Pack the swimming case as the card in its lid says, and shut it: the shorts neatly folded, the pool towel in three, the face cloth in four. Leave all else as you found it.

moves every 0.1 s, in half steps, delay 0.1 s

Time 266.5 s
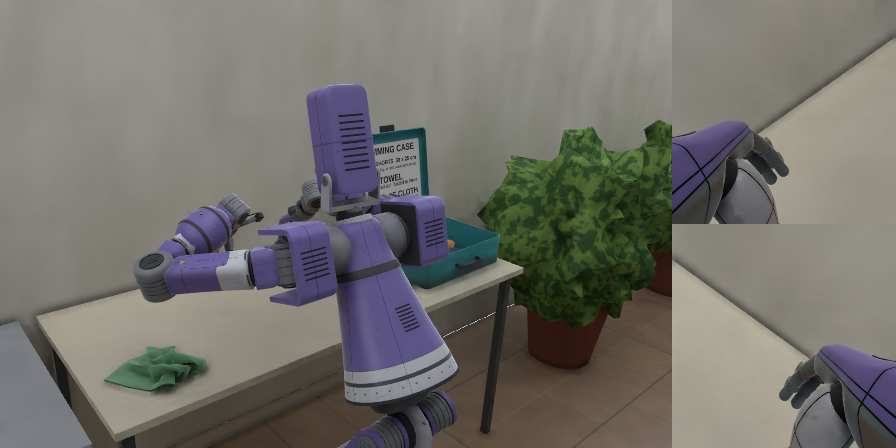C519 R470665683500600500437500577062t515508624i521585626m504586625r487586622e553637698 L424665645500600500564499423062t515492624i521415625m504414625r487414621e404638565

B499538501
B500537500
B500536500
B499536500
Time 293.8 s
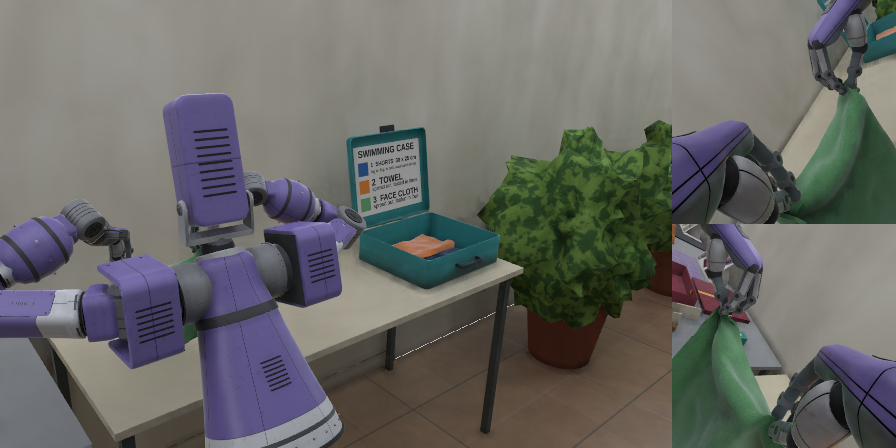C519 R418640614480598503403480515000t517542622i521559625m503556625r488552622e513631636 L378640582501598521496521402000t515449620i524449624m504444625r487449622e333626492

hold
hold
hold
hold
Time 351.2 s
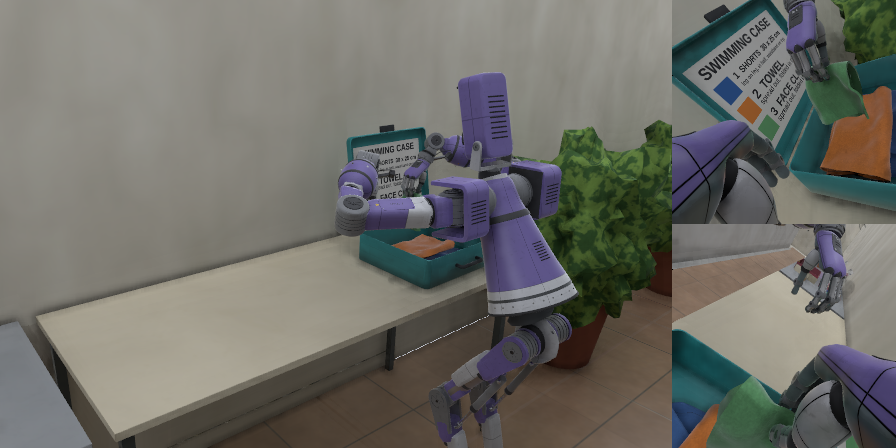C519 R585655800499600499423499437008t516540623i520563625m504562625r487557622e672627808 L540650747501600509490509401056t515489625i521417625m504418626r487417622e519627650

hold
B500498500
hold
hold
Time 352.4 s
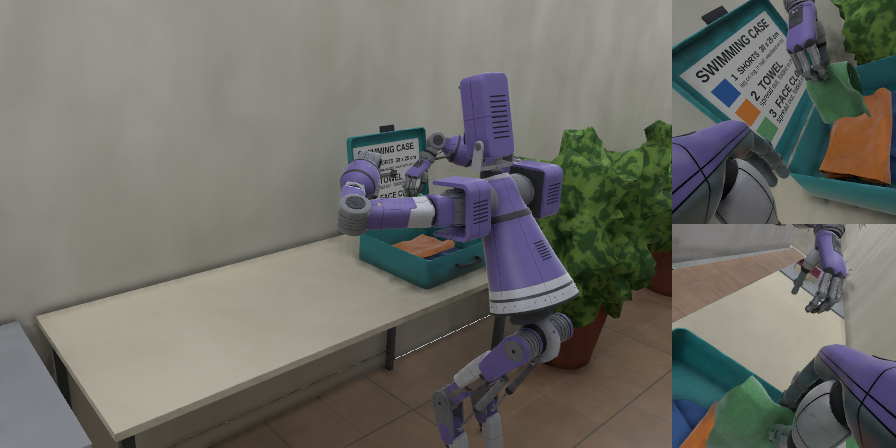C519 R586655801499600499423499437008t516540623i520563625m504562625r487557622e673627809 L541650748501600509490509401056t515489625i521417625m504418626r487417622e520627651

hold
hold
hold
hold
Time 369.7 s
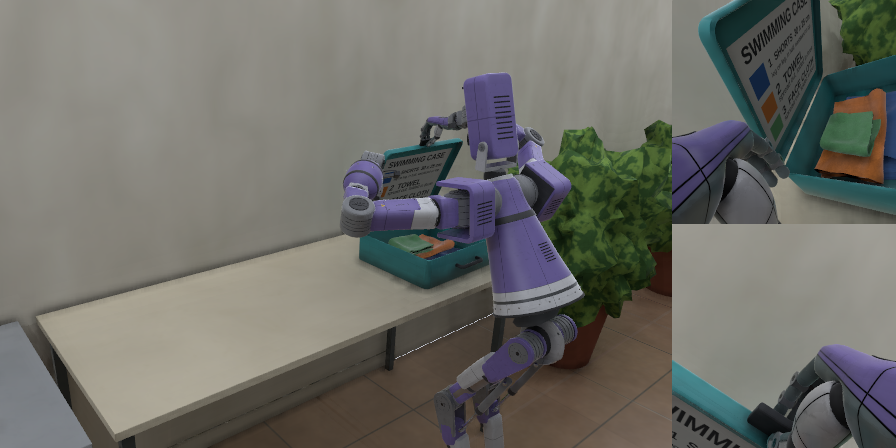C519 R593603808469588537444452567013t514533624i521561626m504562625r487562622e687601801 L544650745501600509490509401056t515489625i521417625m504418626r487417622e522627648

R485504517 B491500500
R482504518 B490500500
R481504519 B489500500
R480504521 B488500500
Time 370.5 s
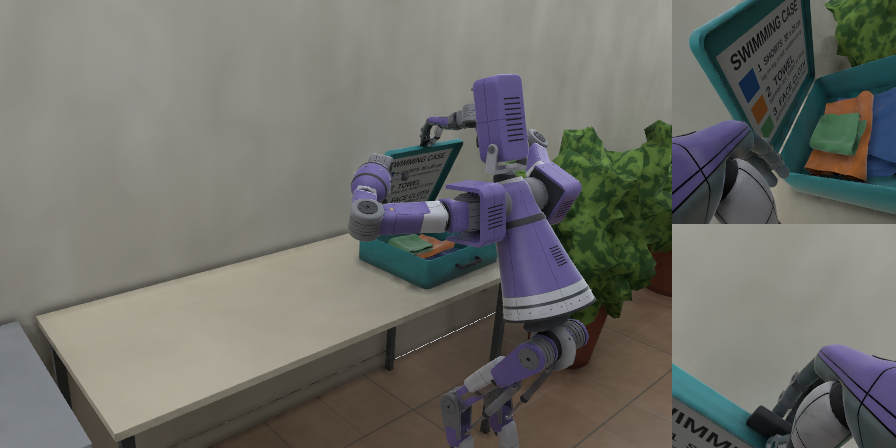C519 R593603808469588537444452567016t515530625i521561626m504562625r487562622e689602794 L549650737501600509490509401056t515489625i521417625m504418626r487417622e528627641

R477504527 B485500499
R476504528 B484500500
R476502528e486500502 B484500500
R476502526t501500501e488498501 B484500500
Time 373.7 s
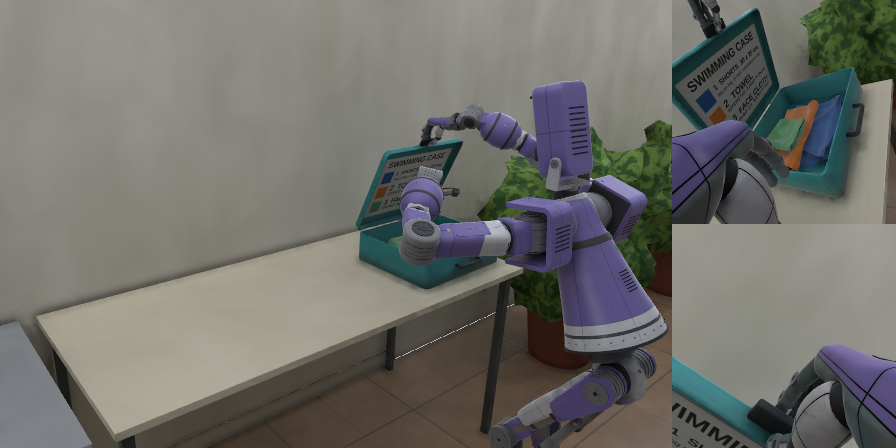C519 R594603807469588537444452567014t514532624i521561626m504562625r487562622e689603751 L582650697501600509489509401056t515489625i521417625m504418626r487417622e560627601

R492502512 B493500500
R494500508 B494500500
R495500506 B495500500
R496500507 B497500500
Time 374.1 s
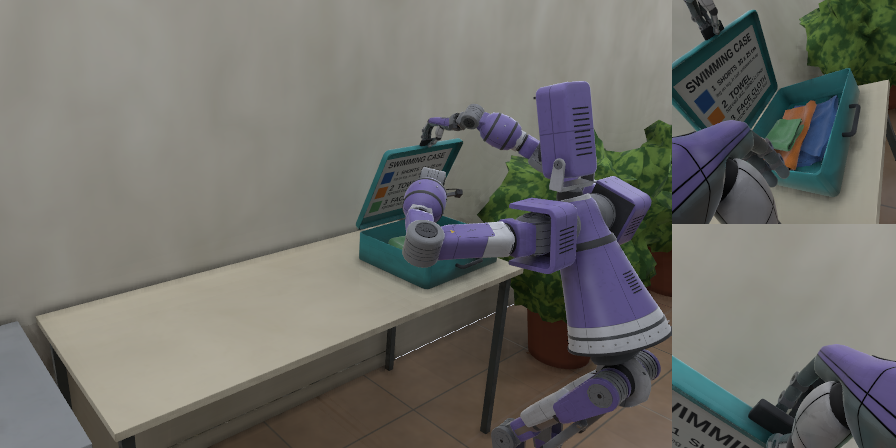C519 R594603807469588537444452567014t514532624i521561626m504562625r487562622e687603747 L584650695501600509489509401056t515489625i521417625m504418626r487417622e562627598

B498500500
R498500504
B499500500
hold
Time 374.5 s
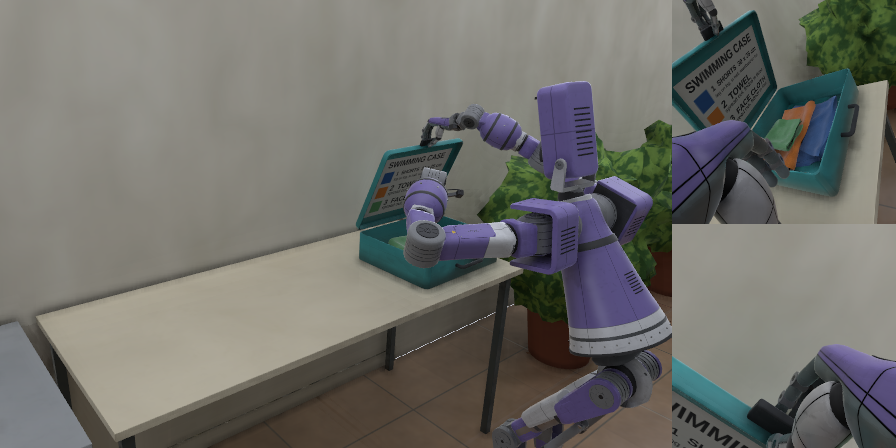C519 R594604807469588537444452567014t514532624i521561626m504562625r487562622e687603746 L584650694501600509489509401056t515489625i521417625m504418626r487417622e563627598

hold
hold
hold
R511506488504500502500
R524512474507500504500
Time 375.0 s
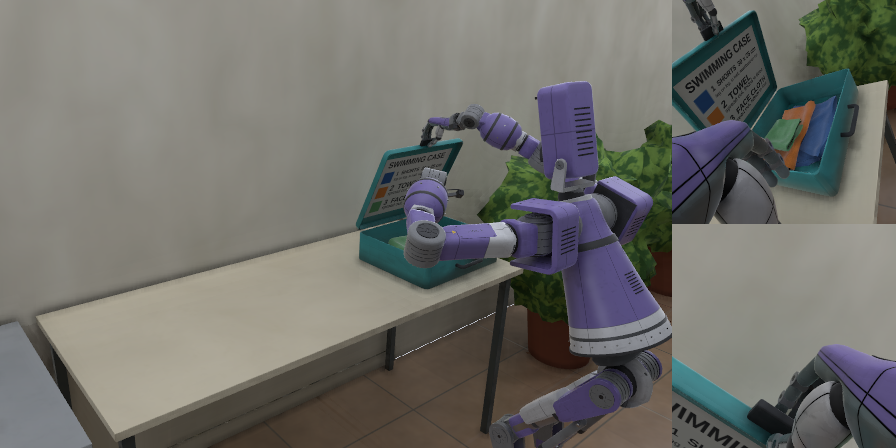C519 R594603807469588537444452567014t514532624i521561626m504562625r487562622e687603746 L584650694501600509489509401056t515489625i521417625m504418626r487417622e563627597

R534522464510500507500
R535528457511498510500
R539536450512498511500
R543540448512500511500
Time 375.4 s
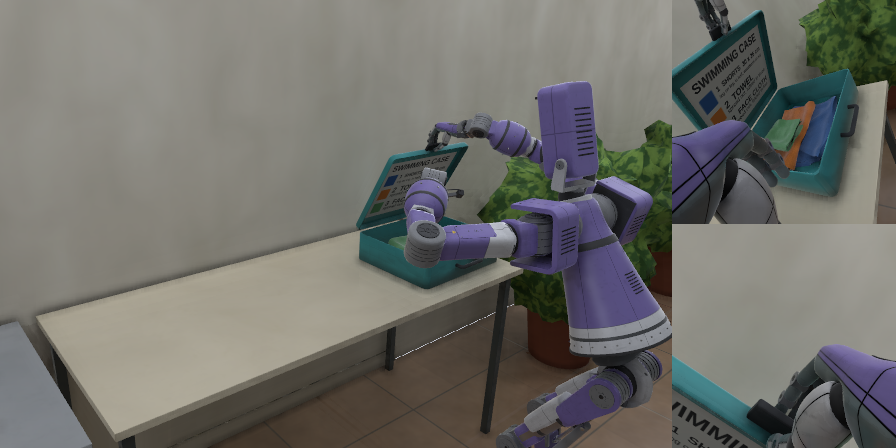C519 R600607800464583543447444563015t514532624i521561626m504562625r487562622e700608751 L584650694501600509489509401056t515489625i521417625m504418626r487417622e563627597

R543546446512500511500e569534511
R544554444512500511500e566538507
R543558446511500510500e561544504
R542558449511500510500e554542501
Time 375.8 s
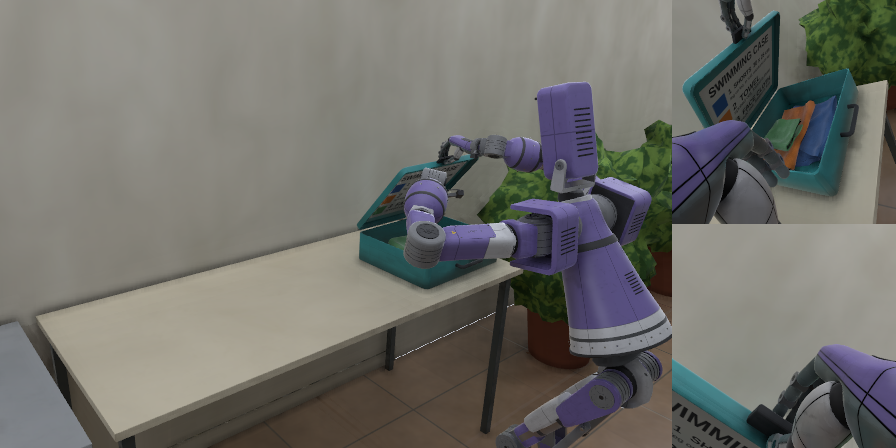C519 R610617789457574551452433557015t514532624i521561626m504562625r487562622e716617754 L584650694501600509489509401056t515489625i521417625m504418626r487417622e563627597

R540564453511500510500e548542498
R537566454511500510500
R534568457512500508500t501500501
R533572458512500508500
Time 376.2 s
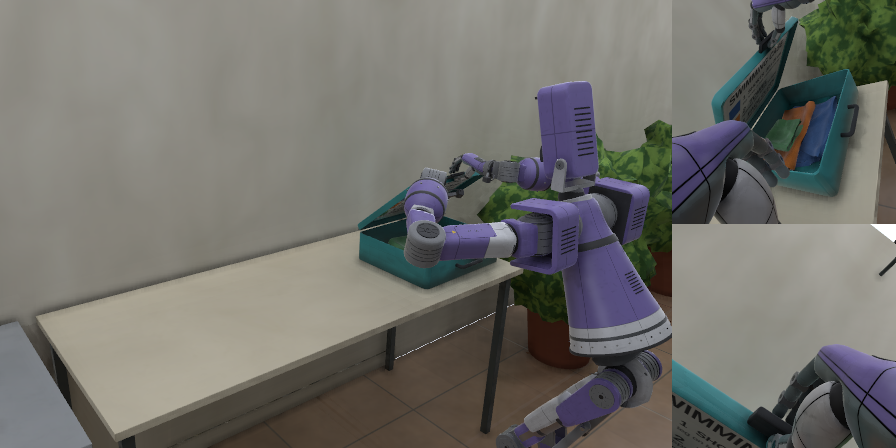C519 R618629778452566557458425551015t514532624i521561626m504562625r487562622e726626754 L584650694501600509489509401056t515489625i521417625m504418626r487417622e563627597

R531574462512500508500
R529578465512500508500e523546489
R527578469509500509500e517544489
R524580472509500509500t501502499e513546488
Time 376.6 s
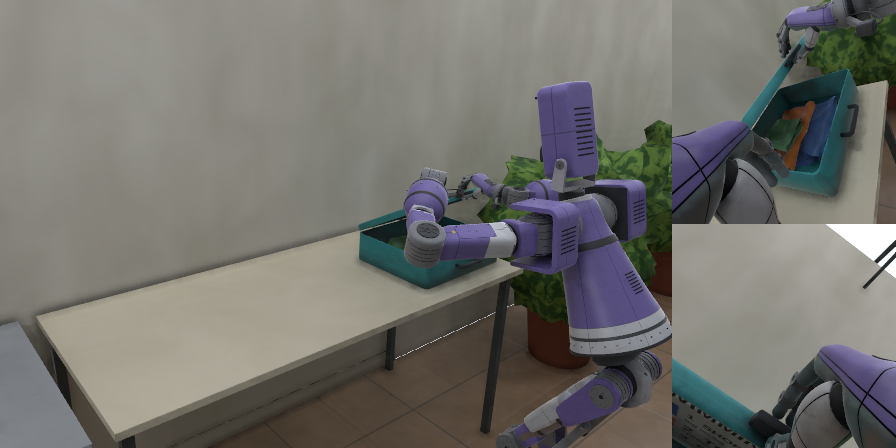C519 R625645770447558563463418544016t515530625i521561626m504562625r487562622e732636752 L584650694501600509489509401056t515489625i521417625m504418626r487417622e563627597

R520580474510500507500t501503499e509548487
R519578476510500507500e507546486
R515572480508500506500e502542487
R513572484506500505500e497540487
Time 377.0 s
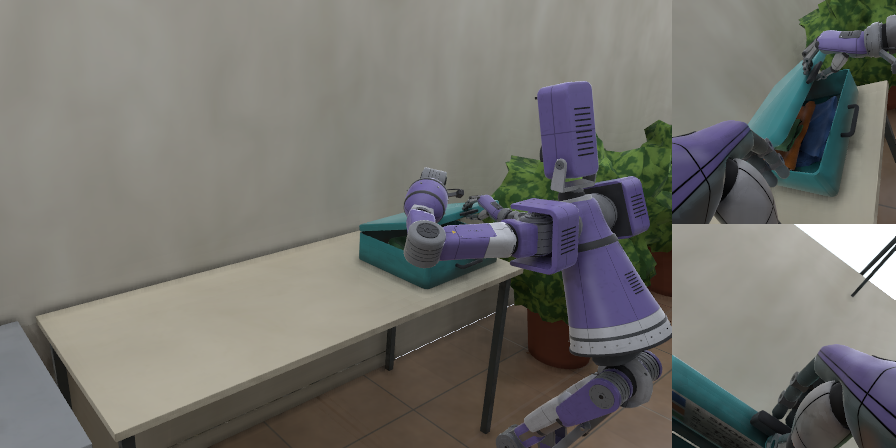C519 R630661764444550566468413538015t515531625i521561626m504562625r487562622e735646749 L584650694501600509489509401056t515489625i521417625m504418626r487417622e563627597

R509566487506500505500e495536488
R508560488504500505500
R504536493504500502500t501503499
R501514498
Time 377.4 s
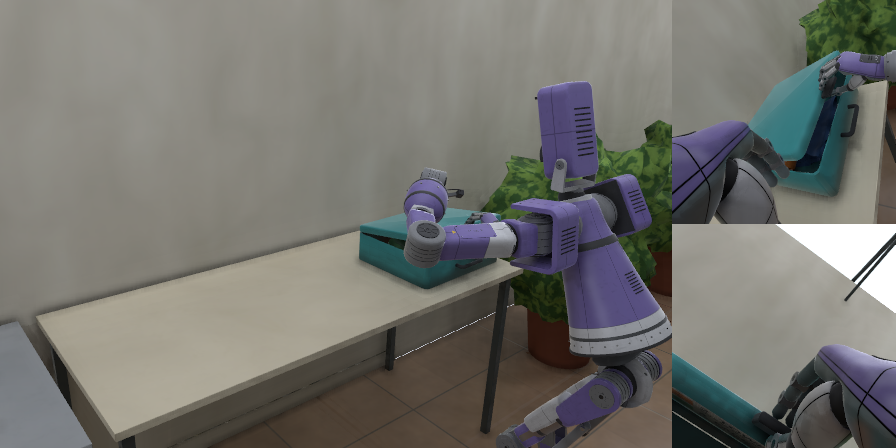C519 R632675761442544568472410534015t515531625i521561626m504562625r487562622e734654746 L584650694501600509489509401056t515489625i521417625m504418626r487417622e563627597

hold
hold
R501518498502500501500
R504538497503500504500t500502499i500501499
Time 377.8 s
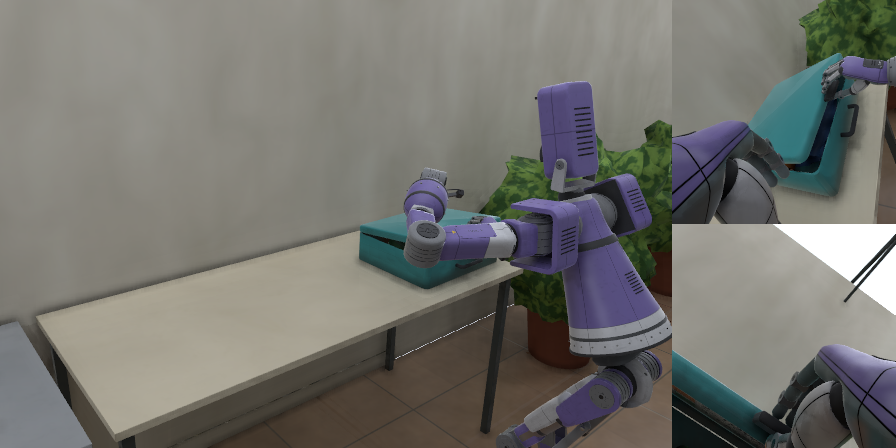C519 R632677761442544569472410533015t515532624i521561626m504562625r487562622e734655746 L584650694501600509489509401056t515489625i521417625m504418626r487417622e563627597

R505542496503500504500
R502536496
R501530498502502501500
R501526498504500502500e490510497
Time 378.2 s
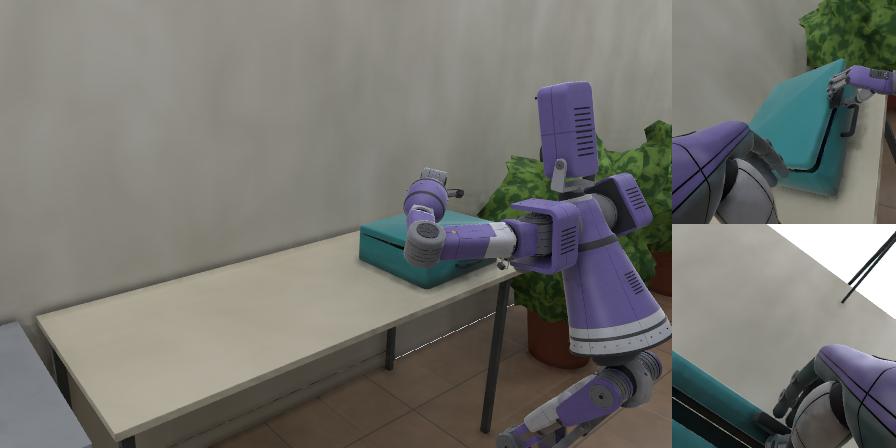C519 R633684760441541570473409531016t515531624i521562625m504561625r487562622e733660744 L584650694501600509489509401056t515489625i521417625m504418626r487417622e563627597

R501524498t500504500m500501500e491506500
R500518500
R500514500
R499512502500500500500
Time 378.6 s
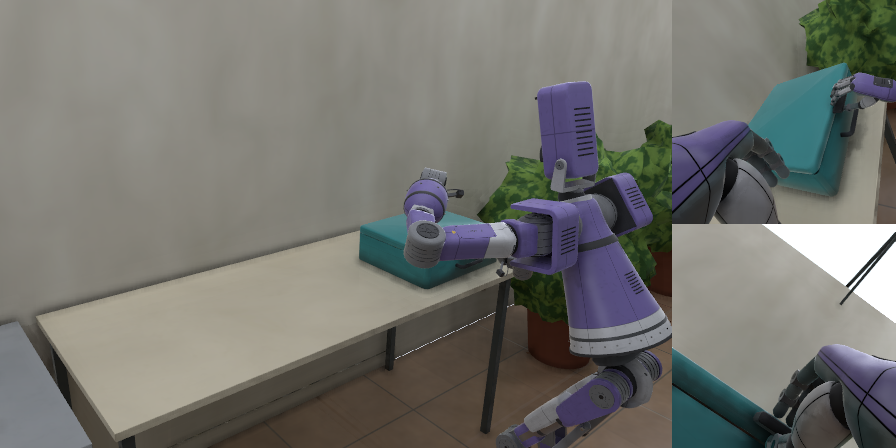C519 R633689760441539571475408529016t515532624i521563625m504563625r487562622e731662744 L584650694501600509489509401056t515489625i521417625m504418626r487417622e563627597

Ri500498500m501498500
Rm501497500
Ri500497500m501496500
Rt500500499i500496500
Rt500496500i500499500m500498500r500503500
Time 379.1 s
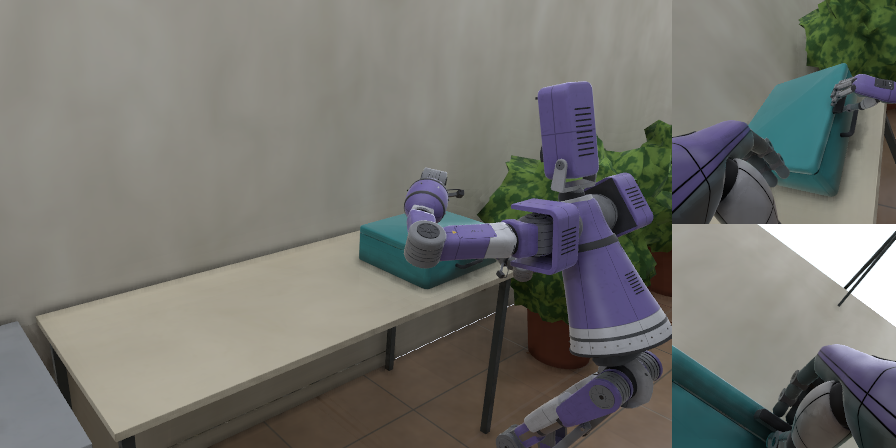C519 R633689760440538571476407529015t515534624i521564626m504565626r487562622e731662743 L584650694501600509489509401056t515489625i521417625m504418626r487417622e563627597

R499508502t500495500
R500506500i500500499m500499499
R500504500t500495500i500503499m500501499r500504500
R502502496t500498500m500500499r500502500
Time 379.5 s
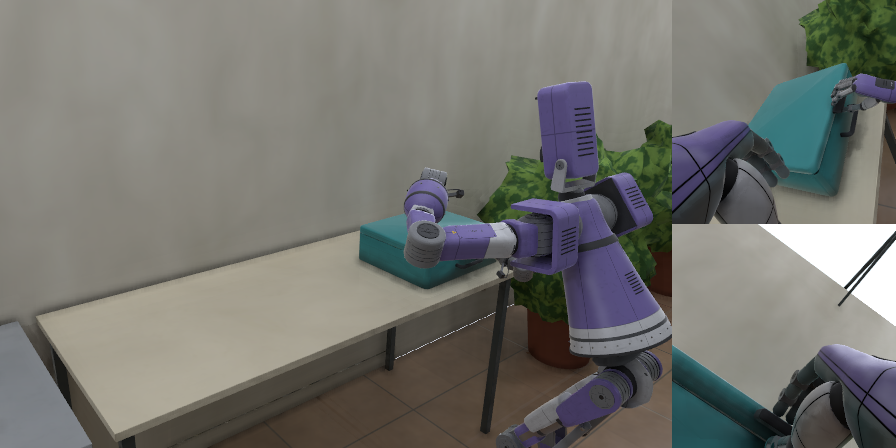C519 R633690759441538571475407529021t515529624i521564625m504566626r487565622e731662743 L584650694501600509489509401056t515489625i521417625m504418626r487417622e563627597

R513500488t500494500i499507500m500505499r500505500
R522498480t500497500i499504500m500503499r500502500
R525498477t500493500i500506500m500507500r500506500
R525498477t500497500i500502500m500503500r500503500
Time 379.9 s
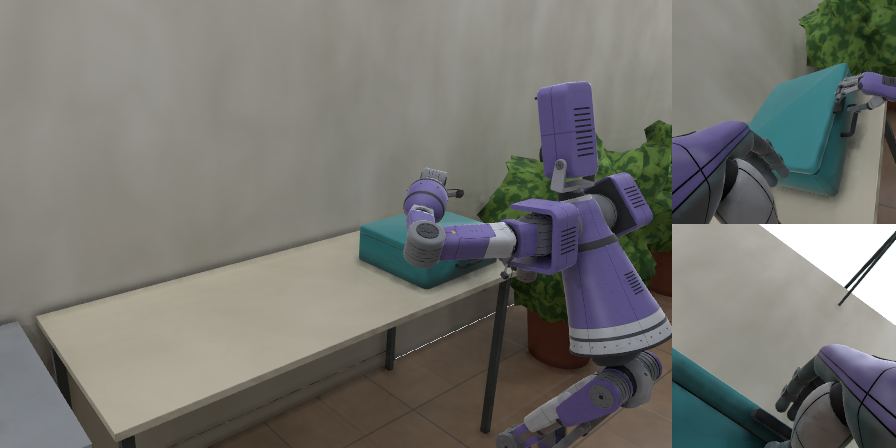C519 R636690756441539570475408529031t515524624i520570625m504569624r487570622e734662743 L584650694501600509489509401056t515489625i521417625m504418626r487417622e563627597

R526498475t500494500i500506500m500506500r500506500
R526496480t500497500i500502500m500503500r500503500
R527490491496500498500t500494500i500506500m500506500r500506500
R524482501494496495500t500497500i500502500m500502500r500502500e531468505
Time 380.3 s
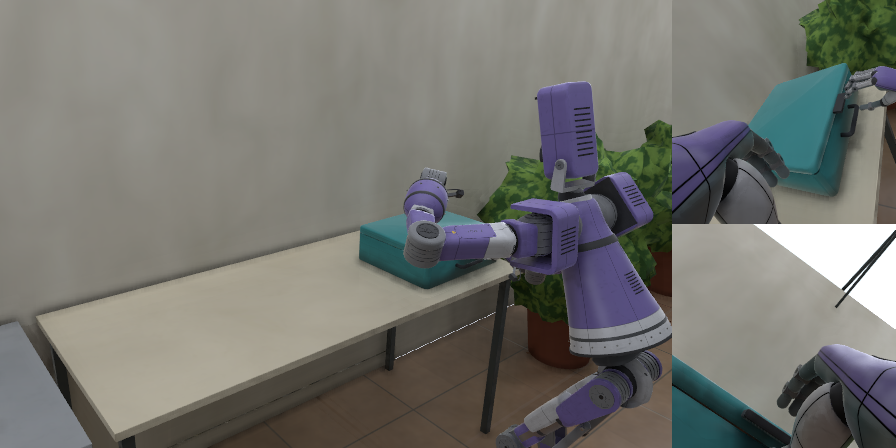C519 R642689752441539570474408530041t515519624i521575625m504575625r487575622e738662741 L584650694501600509489509401056t515489625i521417625m504418626r487417622e563627597

R525476508492496494500t500493500i500507500m500506500r500506500e536458505
R525476508492496494500t500498500i500502500m500502500r500502500e538460501
R525478508492496494500t500493500i500507500m500507500r500507500
R525478508493496492500t500498500i500502500m500502500r500502500
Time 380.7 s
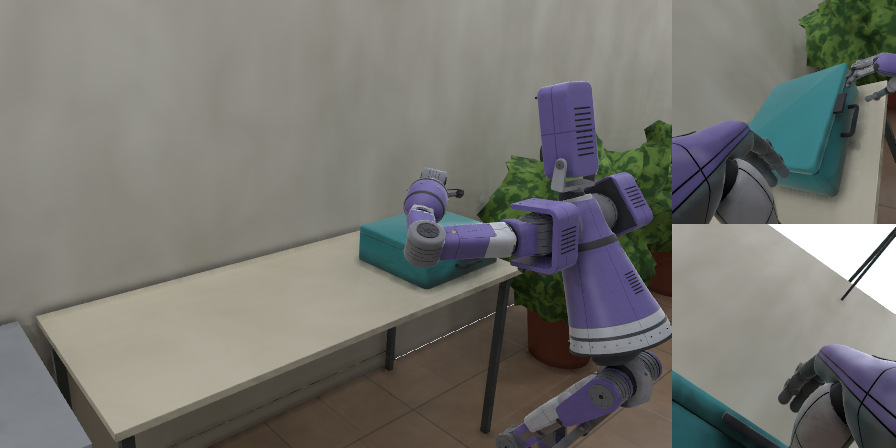C519 R648684753441546566469411534051t515514624i521580625m504580625r487580622e745655742 L584650694501600509489509401056t515489625i521417625m504418626r487417622e563626597

R526476511495494493500t500493500i500507500m500507500r500507500
R527476509494494495500t500498500i500501500m500502500r500502500
R527476509492496494500t500493500i500506500m500507500r500507500
R525478508492496494500t501498500i500501500m500501500r500502500
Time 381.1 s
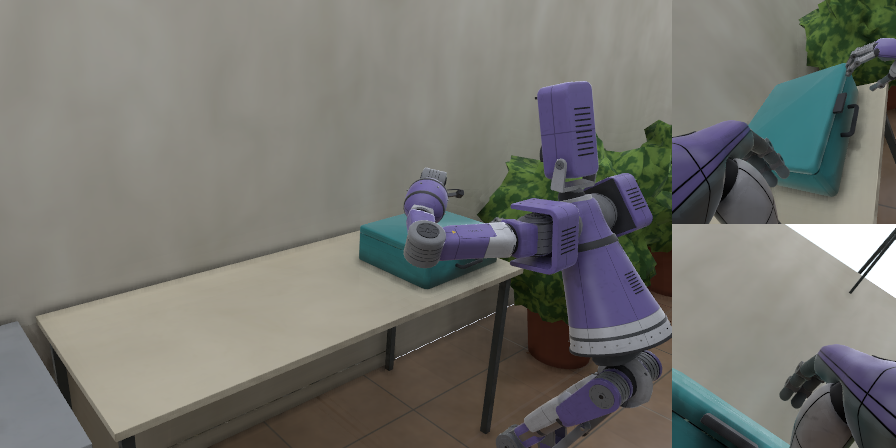C519 R653679755441552561463415538062t514508624i521585625m504586625r487586622e755646740 L584650694501600509489509401056t515489625i521417625m504418626r487417622e563627597

R525478508492496494500t501493500i500507500m500506500r500507500
R525478508493496492500t500498500i500502500m500501500r500501500
R524478510495496493500t500493500i500507500m500507500r500506499
R524478510494496495500t500494500i500505500m500506500r500505499
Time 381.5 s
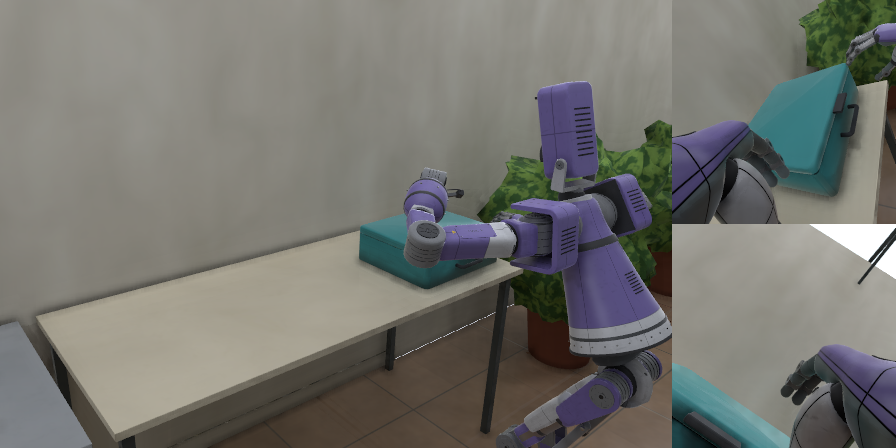C519 R659675756442559557458419541072t515503624i521590625m504590625r487591622e763638736 L584650694501600509489509401056t515489625i521417625m504418626r487417622e563627597

R515486506t500495500i500505500
R504496500498498499500
R500500500
hold
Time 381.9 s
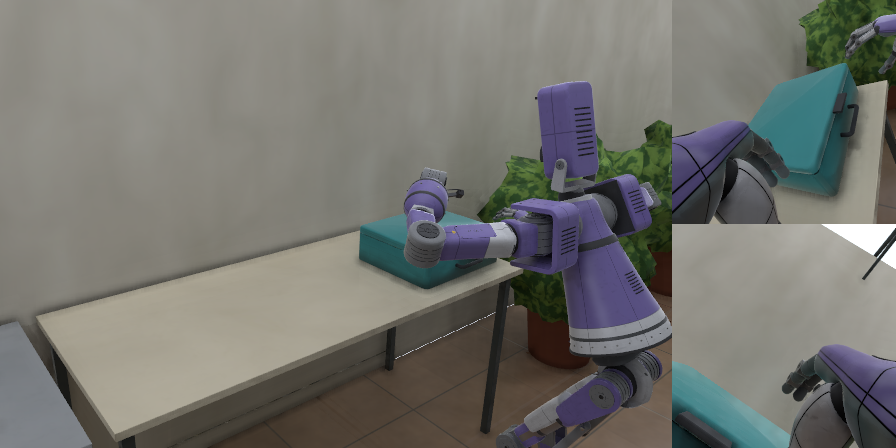C519 R661673757443562554455421542083t515497624i521596625m504596625r487596621e769633732 L584650694501600509489509401056t515489625i521417625m504418626r487417622e563627597

hold
hold
hold
hold
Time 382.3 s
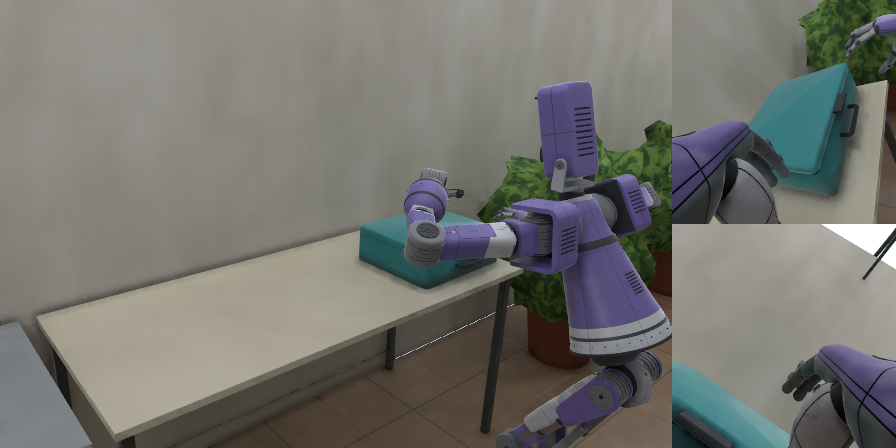C519 R661673757443562554455421542083t515497624i521596625m504596625r487596621e769633732 L584650694501600509489509401056t515489625i521417625m504418626r487417622e563627597

hold
hold
hold
hold
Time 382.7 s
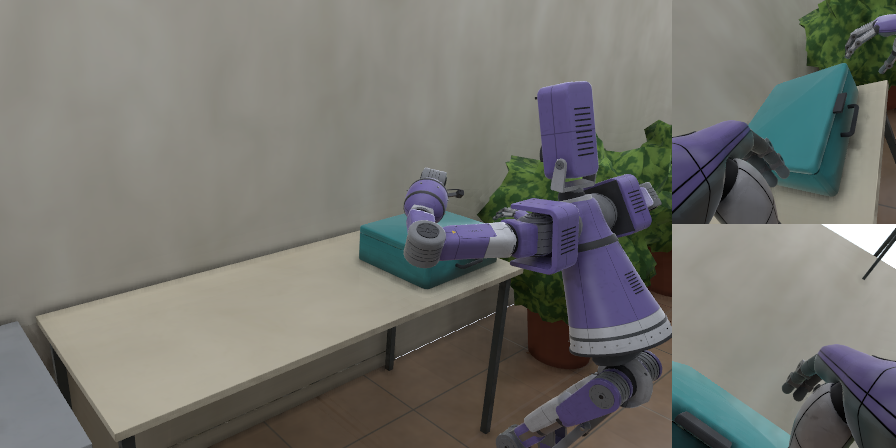C519 R661673757443562554455421542083t515497624i521596625m504596625r487596621e769633732 L584650694501600509489509401056t515489625i521417625m504418626r487417622e563627597

done
